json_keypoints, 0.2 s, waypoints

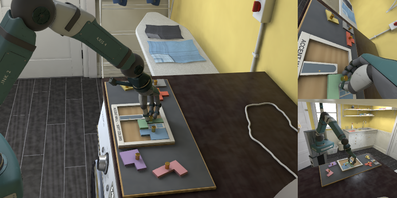R 619 9 1084, -7 -26 -96, 92 35 -16, 18, tips 15 31 125, 24 63 126, 7 64 125. Base. Camera -24 -808 1809, 52 67 -53, 81 -58 5
{"arm": {"points": [627.3, 39.3, 1199.7, 601.2, 2.0, 1087.1, 636.3, 15.4, 1080.9], "thumb": [14.8, 30.7, 124.7], "index": [23.5, 63.1, 125.5], "middle": [6.5, 64.4, 125.0]}, "base": [0.0, 0.0, 0.000]}

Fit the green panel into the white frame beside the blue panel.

{"arm": {"points": [627.3, 39.3, 1199.7, 601.4, 2.1, 1087.0, 636.1, 15.3, 1081.0], "thumb": [14.9, 33.0, 124.6], "index": [23.5, 62.0, 125.5], "middle": [6.5, 62.6, 125.0]}}
